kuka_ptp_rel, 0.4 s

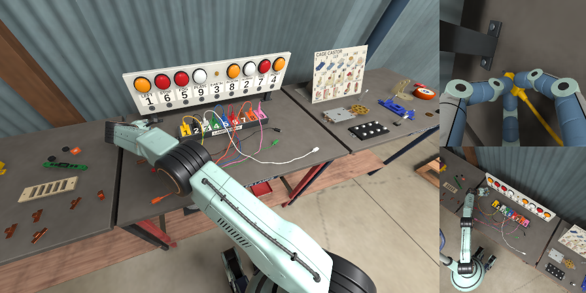R joints -36 60 40 122 -52 82, 714 344 15, 70 -24 -67, -63 21 -74, 6, tips 0 -8 142, 12 3 143, -12 3 144. Torso joints 160. Base. Head -18 50. Camera 54 186 567, 61 -20 -76, -31 -95 0

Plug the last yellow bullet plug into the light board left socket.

PTP_REL {A1 -0.75, A2 -3.41, A3 1.46, A4 0.25, A5 -1.85, A6 -2.91}
GRIP(8.7)
SET_index({index_x -1.1, index_y 1.4, index_z -1.0})
SET_middle({middle_x 1.8, middle_y 0.4, middle_z -1.1})
